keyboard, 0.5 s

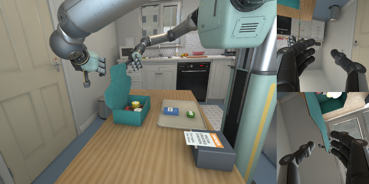R -57 110 829, -30 45 -84, 89 -19 -41, 36, tips 0 -28 145, 23 26 147, 0 26 147, -23 26 147. L -196 80 572, -6 41 91, -100 2 -7, 35, tips 0 27 145, 23 -26 147, 0 -26 147, -23 -26 147. Base. Camera 359, -1 32 95, 100 4 0

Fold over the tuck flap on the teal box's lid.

R> a14 r24 s19 k3 q7 j11 L> d45 f1 s12 i4 e17
